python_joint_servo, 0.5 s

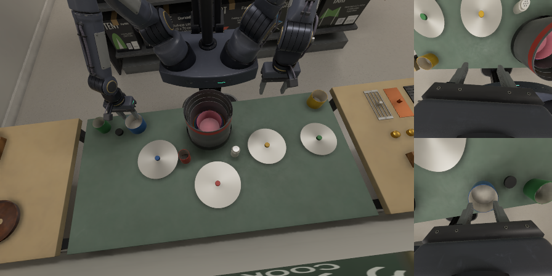R joints -5 27 -38 122 -3 27 -26, 340 -352 101, 0 0 -100, 0 -100 0, 46. L joints -36 3 -34 124 -22 55 15, 327 239 237, 0 0 -100, 0 -100 0, 68. Torso joints 545. Base. Camera 773 17 831, -40 -3 -92, 1 100 -4
right.servo_j([-0.090, 0.471, -0.664, 2.124, -0.047, 0.465, -0.454])
right.gripper.move(0.046)
left.servo_j([-0.624, 0.061, -0.588, 2.170, -0.388, 0.966, 0.261])
left.gripper.move(0.068)
torso.move(0.545)
base.move(0.000, 0.000, 0.000)

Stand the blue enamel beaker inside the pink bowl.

right.servo_j([0.053, 0.605, -0.559, 2.119, 0.013, 0.315, -0.512])
left.servo_j([-0.624, 0.059, -0.588, 2.171, -0.390, 0.967, 0.262])
